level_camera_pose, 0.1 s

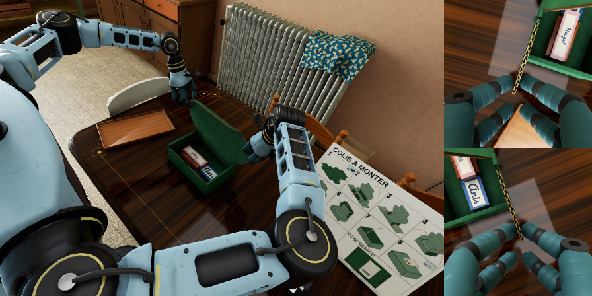R 172 537 487, -12 95 29, 90 -2 43, 2, tips 19 -8 132, 19 11 131, -19 12 132, -19 -9 132. L -69 538 739, 29 95 -13, -47 2 -88, 5, tips 19 9 131, 19 -12 131, -19 -13 131, -19 10 131. Base. Camera 715, 9 72 69, 99 -13 0
R543634372488595529590498543002t500500500i500500500m500500500r500500500 L483635435529595487453502412005t500500500i500500500m500500500r500500500 B500500500

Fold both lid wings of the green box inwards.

R540634370493595531596498527000t500503500i500498500m500494499r500504500 L481635432531595492468502405000t500496500i500504500m500505500r500495500
